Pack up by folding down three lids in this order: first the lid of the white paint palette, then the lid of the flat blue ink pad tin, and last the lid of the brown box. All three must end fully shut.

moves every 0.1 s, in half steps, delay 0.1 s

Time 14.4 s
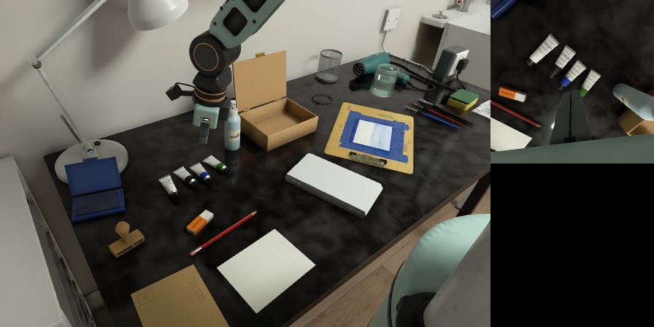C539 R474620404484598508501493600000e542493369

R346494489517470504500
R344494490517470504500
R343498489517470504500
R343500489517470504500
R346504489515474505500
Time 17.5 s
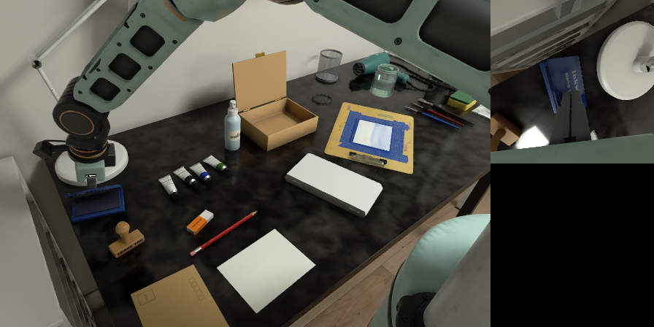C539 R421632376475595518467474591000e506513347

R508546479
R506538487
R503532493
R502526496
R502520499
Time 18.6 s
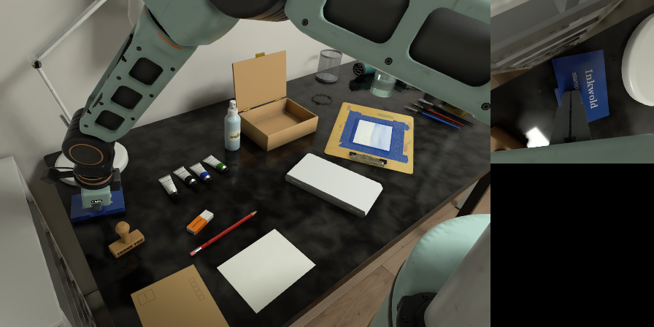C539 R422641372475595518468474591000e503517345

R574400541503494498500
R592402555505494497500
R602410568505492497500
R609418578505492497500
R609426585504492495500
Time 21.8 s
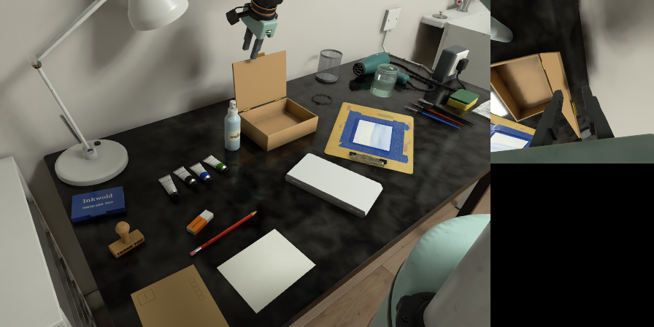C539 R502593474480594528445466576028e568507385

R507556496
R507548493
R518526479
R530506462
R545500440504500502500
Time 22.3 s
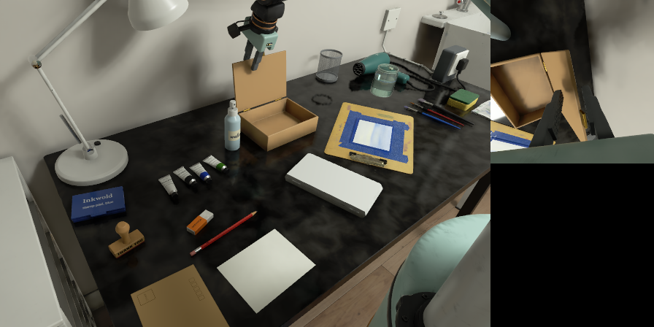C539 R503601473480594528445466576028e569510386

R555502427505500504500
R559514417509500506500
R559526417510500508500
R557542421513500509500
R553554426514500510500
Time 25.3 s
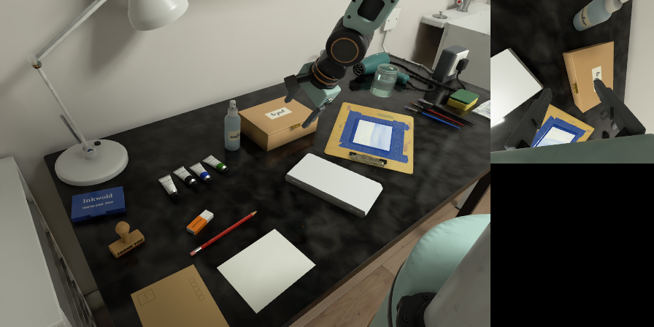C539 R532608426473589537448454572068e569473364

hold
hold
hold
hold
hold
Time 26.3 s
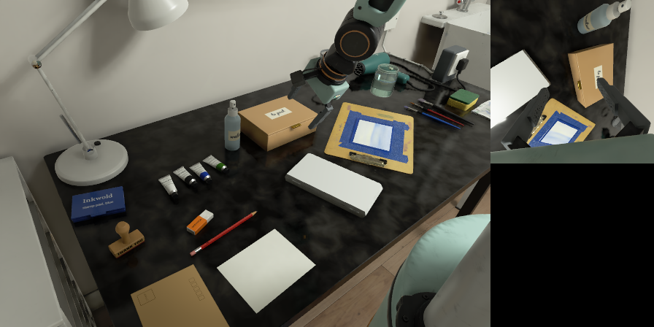C539 R534604422473589537448454572080e570468359

done
